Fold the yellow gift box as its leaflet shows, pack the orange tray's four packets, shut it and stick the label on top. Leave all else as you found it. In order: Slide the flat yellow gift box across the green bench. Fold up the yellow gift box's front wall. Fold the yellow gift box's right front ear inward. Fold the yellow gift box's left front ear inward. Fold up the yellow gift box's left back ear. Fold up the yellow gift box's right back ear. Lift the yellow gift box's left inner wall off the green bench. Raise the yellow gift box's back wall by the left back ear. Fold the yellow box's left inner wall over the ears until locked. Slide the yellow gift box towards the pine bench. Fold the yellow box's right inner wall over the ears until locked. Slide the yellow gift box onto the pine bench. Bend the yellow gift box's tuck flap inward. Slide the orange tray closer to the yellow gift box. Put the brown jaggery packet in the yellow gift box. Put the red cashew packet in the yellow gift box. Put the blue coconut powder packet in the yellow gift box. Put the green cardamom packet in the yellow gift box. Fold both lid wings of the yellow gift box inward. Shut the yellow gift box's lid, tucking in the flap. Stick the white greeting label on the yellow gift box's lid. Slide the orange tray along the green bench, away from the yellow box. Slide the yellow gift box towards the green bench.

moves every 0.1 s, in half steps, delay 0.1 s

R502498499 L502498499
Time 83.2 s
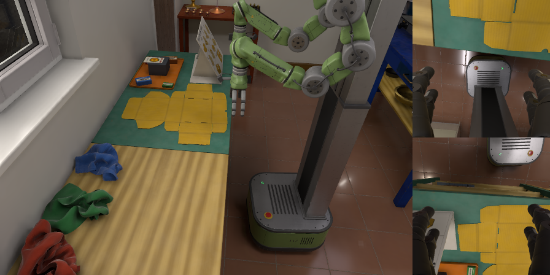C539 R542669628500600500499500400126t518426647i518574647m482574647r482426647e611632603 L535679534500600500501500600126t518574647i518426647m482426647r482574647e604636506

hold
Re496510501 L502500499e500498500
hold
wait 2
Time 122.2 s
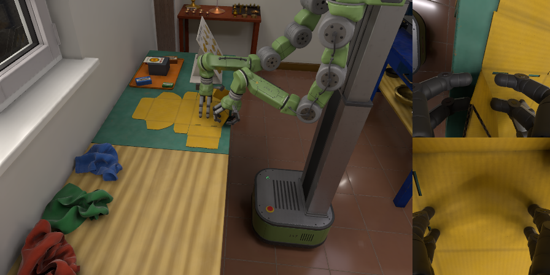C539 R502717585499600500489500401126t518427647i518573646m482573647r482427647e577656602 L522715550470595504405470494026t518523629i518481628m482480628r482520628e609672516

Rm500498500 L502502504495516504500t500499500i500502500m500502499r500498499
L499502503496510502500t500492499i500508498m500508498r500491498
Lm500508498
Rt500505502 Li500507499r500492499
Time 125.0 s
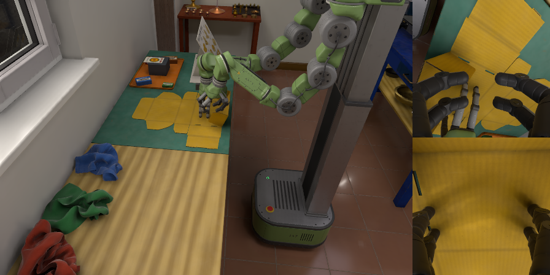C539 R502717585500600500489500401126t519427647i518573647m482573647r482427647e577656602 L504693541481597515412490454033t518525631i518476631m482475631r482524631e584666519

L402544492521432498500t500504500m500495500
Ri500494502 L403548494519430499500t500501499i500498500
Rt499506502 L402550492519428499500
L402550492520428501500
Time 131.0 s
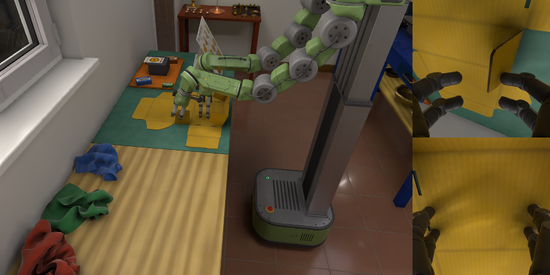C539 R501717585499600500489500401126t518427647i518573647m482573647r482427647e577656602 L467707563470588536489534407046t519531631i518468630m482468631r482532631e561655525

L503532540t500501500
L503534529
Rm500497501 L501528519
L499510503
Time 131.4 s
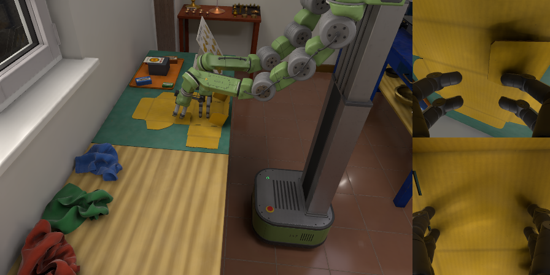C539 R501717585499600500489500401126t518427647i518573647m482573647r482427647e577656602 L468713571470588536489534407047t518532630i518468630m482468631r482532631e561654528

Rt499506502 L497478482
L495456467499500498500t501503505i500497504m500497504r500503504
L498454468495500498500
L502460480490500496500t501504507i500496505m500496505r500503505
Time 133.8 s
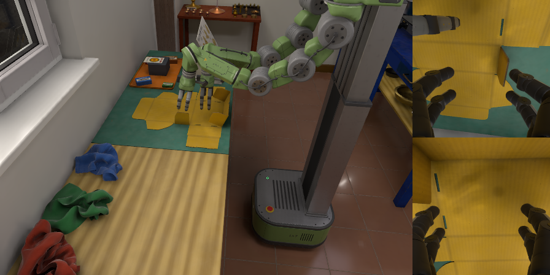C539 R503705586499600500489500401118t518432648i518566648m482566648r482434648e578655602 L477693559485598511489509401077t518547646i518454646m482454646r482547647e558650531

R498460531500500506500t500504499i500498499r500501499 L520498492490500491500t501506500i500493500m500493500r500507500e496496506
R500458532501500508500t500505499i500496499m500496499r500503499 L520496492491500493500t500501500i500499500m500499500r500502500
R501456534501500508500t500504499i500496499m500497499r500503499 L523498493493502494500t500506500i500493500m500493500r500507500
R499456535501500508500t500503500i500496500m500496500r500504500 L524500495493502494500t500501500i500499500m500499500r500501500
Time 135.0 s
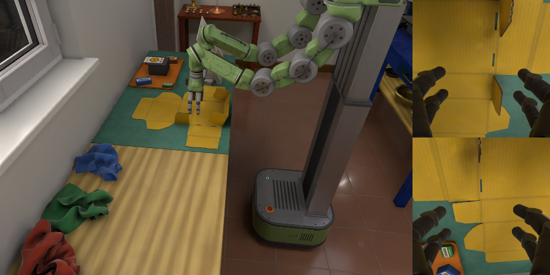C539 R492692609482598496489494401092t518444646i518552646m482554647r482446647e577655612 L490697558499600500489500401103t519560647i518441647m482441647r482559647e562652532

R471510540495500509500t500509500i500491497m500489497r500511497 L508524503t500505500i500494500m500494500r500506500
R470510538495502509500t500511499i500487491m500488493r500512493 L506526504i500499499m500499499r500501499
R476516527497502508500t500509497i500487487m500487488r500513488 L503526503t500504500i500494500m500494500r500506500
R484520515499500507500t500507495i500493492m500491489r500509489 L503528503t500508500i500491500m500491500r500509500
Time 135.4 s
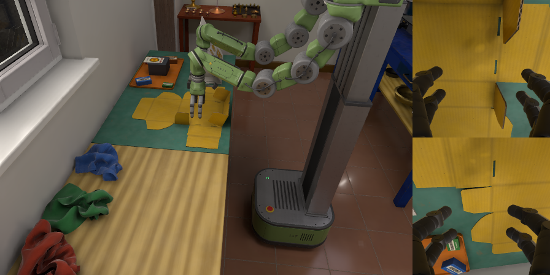C539 R485694618476597493489490401073t518453646i518542643m482542644r482457644e574654616 L492702559500600500489500401112t519565647i518437647m482437647r482563647e564653532

R486520508499500507500t500506493i500496493m500496493 L503544501i500491500m500491500r500509500
R487522505499502507500t500506493i500498496m500497495r500503495 L502564499
R487524505498502505500t500504494i500498496 L500560500t500501500
R487522505498500505500t500503495 L500544500
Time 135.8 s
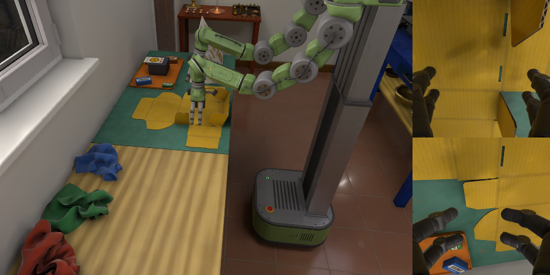C539 R481699621472596491489488401054t518462639i518533632m482533633r482467633e574655618 L492712559500600500489500401126t519573647i518428647m482428647r482572647e564655532

R488522507498500505500t500503495 L502532499
R488522507498502505500t500504497i500499499m500499499r500501499 L502526499
R486524508498502505500t500503501i500495499m500495499r500505499 L504526498
R481526508498500505500t500500499i500501500m500501500r500499500
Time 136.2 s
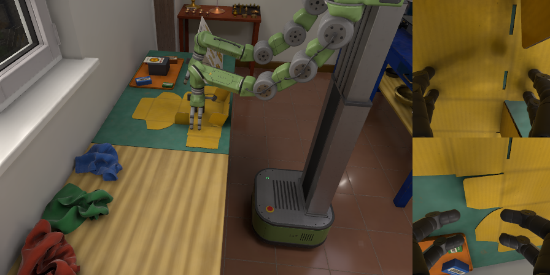C539 R478704622469594490488485402049t518467633i518532630m482532631r482468631e573655619 L492717559499600500488500401126t519574646i518427646m482428647r482573646e564655532

R479528506498500505500t500500498m500501500 Lt499498501
R481524506498500505500i500503501
R489516505498500505500r500499500 L505526496
Rt500500499 Lt499497501r500498501
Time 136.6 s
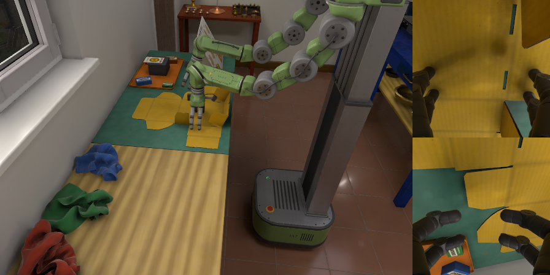C539 R474709624465593488489483402048t518468631i518532630m482531630r482468631e572655620 L492717559500600500488500401126t519574646i518427646m482428647r482573646e564655532

hold
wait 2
Li500501501r500498501
R497502497 Lt498497501
R495504498 Li500502501
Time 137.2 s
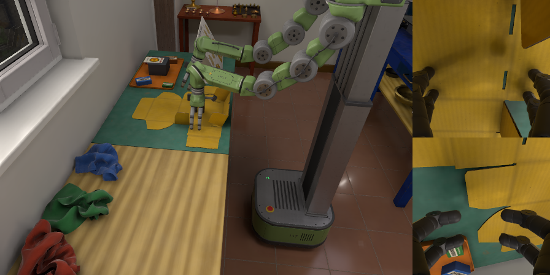C539 R474710624464592488489483402048t518468630i518532631m482532630r482468630e572655620 L492717559499600500488500401126t519573646i518427646m482427646r482573646e564655532

Lt498496502m500501501
R496502500
hold
hold
R496528495 Li500503501m500502500r500498501
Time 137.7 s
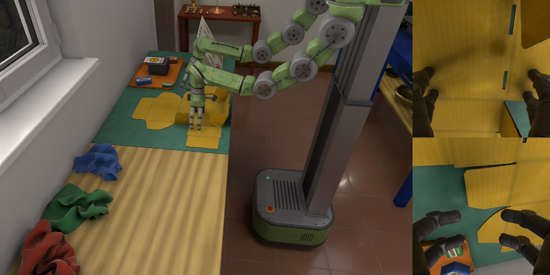C539 R474710624464592487489483402048t518468630i518532631m482532630r482468630e572655620 L492717559499600500488500401126t519573647i518427646m482427647r482573647e564655532

R497552493
R498546490
R498524490
R496510484 Lt498495501m500502501
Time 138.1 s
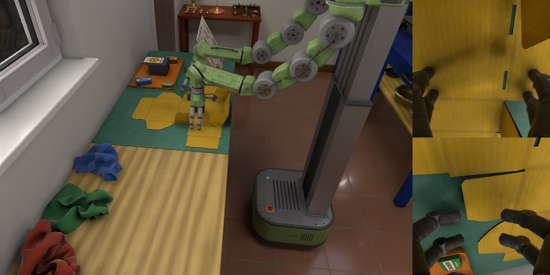C539 R473718623464592487489482402048t518468630i518532631m482532630r482468630e572655620 L492717559500600500488500401126t518573647i518427646m482427646r482573647e563655532

R495502478
R496488480
R496474484 Lt499495502
R497466482t500504500 Li500504502r500497501
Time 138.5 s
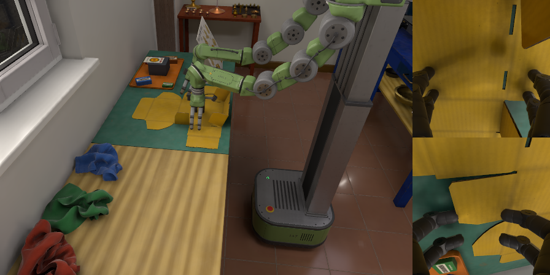C539 R473717620464592488489483402052t518464631i518532631m482532630r482468630e572655618 L492717559499600500488500401126t518573646i518427646m482427646r482573647e564655532

R495466478t500505500 Lt499494502m500502501
R495472472496500500500t500506500
R493474466491500499500t500508500
R495482461487502499500
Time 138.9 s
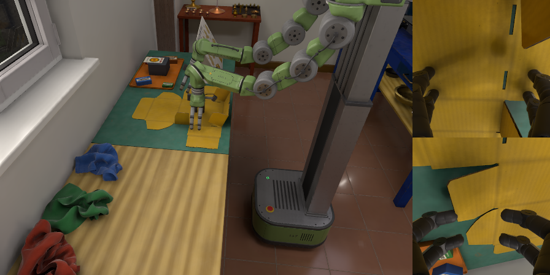C539 R473710617463592487490482402053t518463631i518532631m482532630r482468630e572655617 L492717559500600500488500401126t518573646i518427646m482427646r482573647e563655532

R493486462483502500500t500507499 Lm500502501
R493486457482500503500t500503499 Lt500494502r500497501
R493490451482500503500
R493500445487500501500 Li500505502
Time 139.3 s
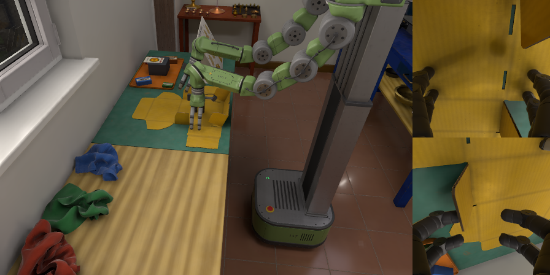C539 R472706608463590477489471405045t518471631i518532631m482532630r482468630e571654616 L492717559499600500488500401126t518573646i518427646m482427646r482572647e564655532

R492510443t500499500 Lm500503501
R491518445
R492524449t500498500 Li500506502
R493532457 Lt500494503m500504502
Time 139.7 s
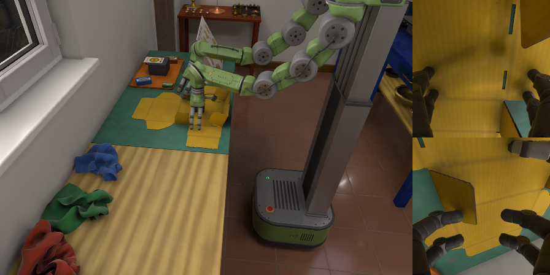C539 R470707596462588472489466406046t518470631i518532631m482532630r482468630e570654613 L492717559499600500488500401126t518573646i518427646m482427646r482572647e563655532

R496536469
R497530482t500499500
hold
R499486513t500499500 Li500506502
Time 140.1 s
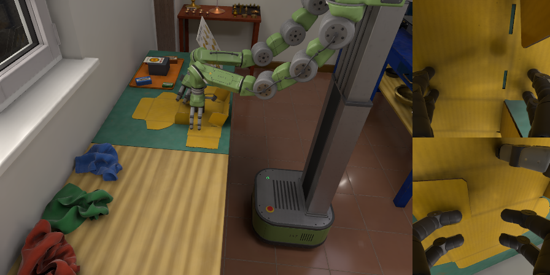C539 R470713589462588472489466406047t518469631i518532631m482532630r482468630e570654610 L492717559499600500488500401126t519573647i518427646m482427647r482572647e563655532

R502460532t500497503i500503504m500503504r500497504
R504452531503500497500t500496504
R506460521506498493500t500496505m500503504 Lt499493501
R505464513510498492500t500496506i500503504m500504505r500497505
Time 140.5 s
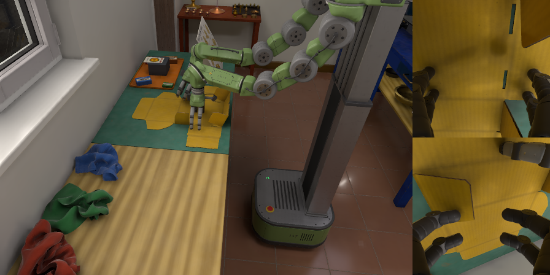C539 R471707594463589473489467406053t518466633i518535634m482534633r482466633e570654612 L492717559499600500488500401126t519573647i518427646m482427647r482572647e564655532

R506466509511498491500t500499502i500501502m500502502r500499502
R507466506511498491500t500498504i500504506m500504506r500496506 Lm500504501
R507468506511498491500 Li500507503
R507468508511498491500
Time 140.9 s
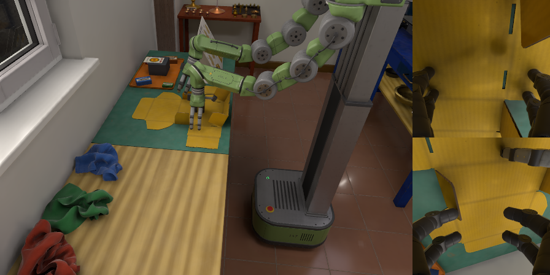C539 R473699597468593479489475404059t518463638i518538638m482538638r482463638e568651611 L492717559499600500488500401126t519573646i518427646m482427647r482572647e564655532

R507470508511498491500 Lt498493503
R504484505
R498496501t500499500
R497502499t500498501
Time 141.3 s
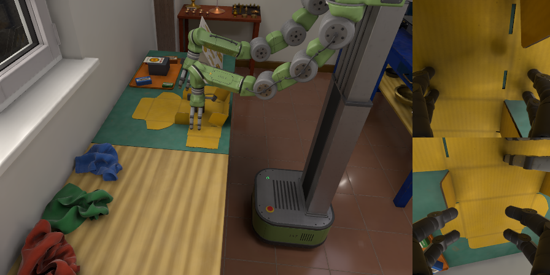C539 R474693598473595486489482402063t518462640i518540641m482540641r482460641e566648610 L492717559499600500488500401126t519573646i518427647m482428647r482572647e564655532

Rt500499501 Li500507502
hold
hold
R513500495505500496500t500496505i500504505m500504505r500496505 L506496498t499492502
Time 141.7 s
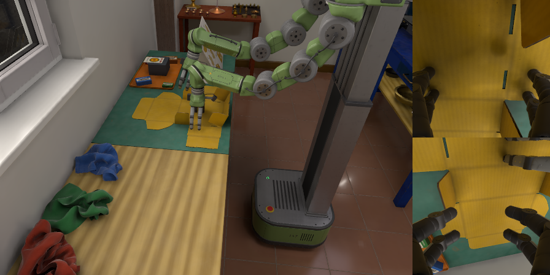C539 R474693598474595486489482402064t518460641i518540641m482540641r482460641e566648610 L492717559500600500488500401126t518573647i518427646m482428647r482572647e563655532

R527498491508500493500t500497504i500503504m500503504r500497504 L506468498t499493501i500507501m500504500
R534494488508500493500t500494504i500505504m500505504r500495504e510510487 L503448497t501493502i500512503m500512503r500488503
R540488486508498493500t500499502i500501502m500501502r500499502e510508487 L507444495t501488502i500522503m500524504r500475504
R542490487510498492500t500495501i500505501m500505501r500495501e506504489 L511448491t501503498i500498498m500499499r500501499
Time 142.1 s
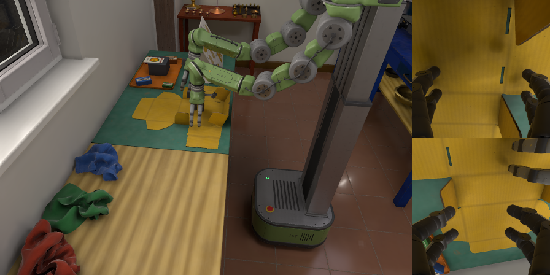C539 R478693597478597490488487402072t518456646i518544645m482544645r482456645e568650608 L491712559500600500488500401114t518565648i518435648m482433648r482568648e564655532

R539492489509500490500e501496493 L511452489t500504498i500496498m500497498r500504498e498498496
R536496488509500490500t500494500i500506500m500506500r500494500e506498489 L508460482501500502500t500497500i500505500m500506500r500495500
R534496488509500490500e506502489 L505466476500500504500t500498499i500498498m500499498r500501498
R534494488507500491500 L506464472500500504500t500498499r500501498
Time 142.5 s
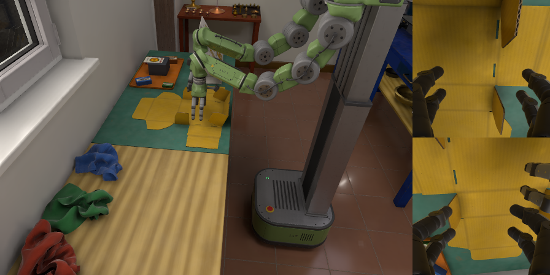C539 R487691594484599496488494401082t518451647i518549646m482549647r482451646e571651606 L493702556499600500489500401108t518564648i518440648m482440648r482562649e565655531

R534498488507498491500 L508464471500500504500t500496499i500500499m500500499r500501499
R529506486505498491500t500494500i500506500m500506500r500494500 L508464473500500504500t500499499i500499499m500498499r500502499
R523518482501500493500t500499500i500501500m500501500r500499500 L508466473502500504500t500497500i500503500m500503500r500497500
R520524481499500492500t500494500i500506500m500506500r500494500 L507476465t500490501i500515501m500515501r500485501
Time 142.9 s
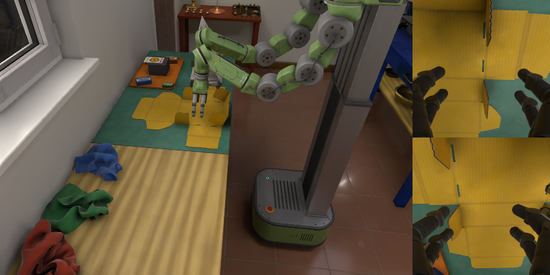C539 R493691592490600501489500401089t518448647i518552646m482552647r482448646e573651604 L494694551495600500488500401101t518558647i518442647m482441647r482560648e568655528

R518524482499500492500t500499500i500501500m500501500r500499500 L505490455502500499500t500496499i500503499m500503499r500498499
R518524482500500494500t500494500i500506500m500507500r500493500 L504502446505500496500t500498499i500501499m500501499r500498499
R520526481500500494500t500499500i500501500m500501500r500499500 L504506442505500496500t500499500i500504500m500504500r500496500
R518524482500500494500t500494500i500506500m500506500r500494500 L508510441505500496500t500489501i500519500m500519500r500481500e499510472
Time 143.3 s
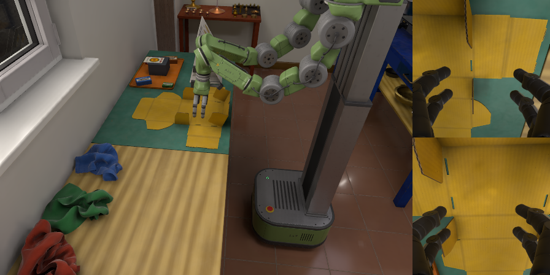C539 R497697588496600501489500401097t518443647i518556647m482556647r482444647e574652602 L495691541495600503488502401090t518554647i518447647m482447647r482554647e569656524

R517524484498500494500t500499500i500501500m500501500r500499500e498504496 L506508441505500496500t500498500i500504500m500503500r500498500e496510474
R512526493498500496500t500494500i500507500m500507500r500493500 L504510442504500494500t500499499i500502499m500501499r500499499
R506528500t500499500i500502500m500501500r500498500 L504508442505500496500t500494499i500506499m500506499r500494499
R504530500t500494500i500507500m500506500r500494500 L505510444505500496500t500501500i500502497m500502498r500499499
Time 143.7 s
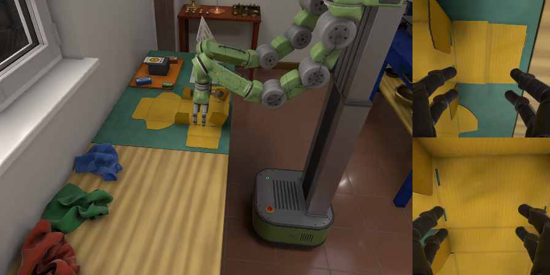C539 R501702585500600500489500401106t518439647i518561647m482561647r482439647e575653601 L496694528498600507489507401078t518549647i518456647m482455647r482547647e569657518

R504528500t500499500i500501500m500501500r500499500 L505512448505500496500t500497500i500507490m500507491r500494494
R504530500t500494500i500506500m500507500r500494500 L505516464505500496500t500494494i500508485m500508484r500492487
R504528500t500493500i500507500m500508500r500492500 L503520481t500488488i500504491m500508486r500490485
R505528502r500493500 L503524490503500501500t500488486i500503493m500503493r500497493
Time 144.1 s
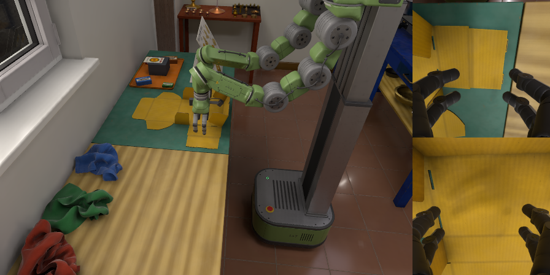C539 R501709585500600500489500401116t518434647i518566647m482566647r482434647e576655602 L497697518502599511489511401064t518544646i518465638m482464639r482538641e569658513

R505528502m500503500 L503526490t500495493m500501498r500498495
R503528501 L504526490502500499500m500500499
R502526499 L504524490502500499500t500501500
R503524501 L502524488503500501500t500498497
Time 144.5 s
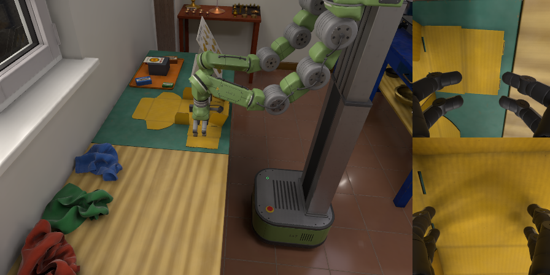C539 R501715585500600500489500401126t518428647i518573647m482573647r482427647e577657602 L497703515502599513489513402050t518534634i518468631m482468631r482532632e570660512

R503524501 L502524488503500501500t500495500i500507498m500507498r500493498
R505524502 L503526490t500499500i500500499m500499500r500500499
Rt500501500 L501528491502500499500t500500498i500499500m500499500r500501500
L496528491504500500500
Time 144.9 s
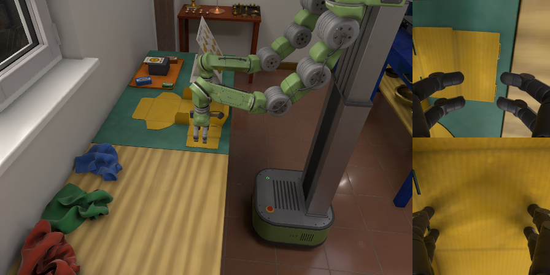C539 R501717584499600500489500401126t518427647i518573646m482573647r482426646e577657602 L498708513502599515489515402044t518531633i518471630m482471630r482529630e571661510

Rr500501500 L496524491t500500498
R505524502 L500514494
Rr500502501
Rt499502501i500499500
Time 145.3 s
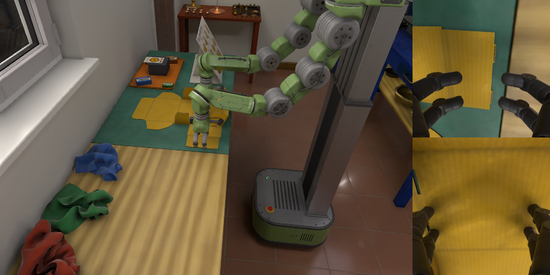C539 R501717584499600500489500401126t519426646i518573646m482573647r482426646e576657602 L497713511502599517489517402048t518532631i518468631m482469630r482532630e572662509

Rm500499500
L499506503
Ri500499501r500503501 L499530503
Rt499503501 L501550502
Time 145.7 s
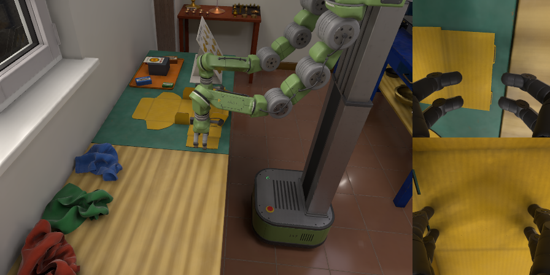C539 R501717584499600500489500401126t519426646i518573646m482573646r482426646e576657602 L497714511501599517489517402048t518532631i518468631m482468630r482532630e572662509

L502542504
Ri500498501r500503501 L498522505500500500500
L499508513
Rt499503502 L502506521
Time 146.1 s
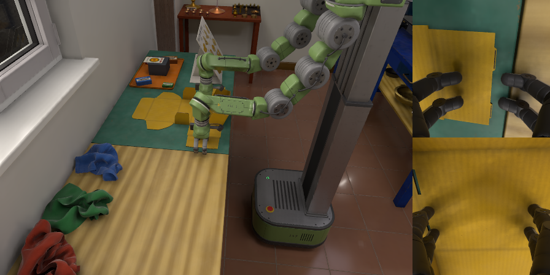C539 R501717584499600500489500401126t519427646i518573646m482573646r482427646e576657602 L498721511502599517489517402047t518532630i518468631m482468630r482532630e572663509

L503506524
Rt499504502r500504501 L503504524r500501501
L502488521
L501472519t500498501r500499501
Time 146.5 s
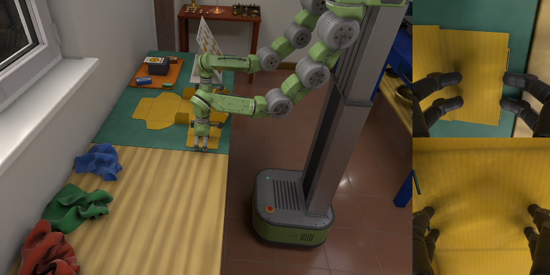C539 R501717584500600500489500401126t519427647i518573646m482573646r482427646e576656602 L498720515502599516489516402051t518535631i518468631m482468630r482534631e573663511

Ri500498501 L501460519
Rm500499501r500504502 L503458523t500493499r500495499
L503462529r500493499
Rt498505501 L503466533t500491498r500492498
